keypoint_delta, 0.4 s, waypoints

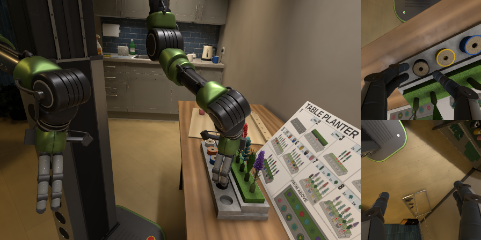R -281 334 344, -9 93 -34, 62 -22 -76, 126, tips 0 -75 146, 12 74 147, -12 74 147. L 155 377 480, 0 100 -1, 50 1 87, 47, tips 0 32 145, 12 -31 146, -12 -31 147. Base. Camera 453, 3 40 92, 100 -6 0

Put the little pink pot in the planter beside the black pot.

Ri500500500m500500500 L502414536502500494503500504t500501500i500501500m500500500 B500500500
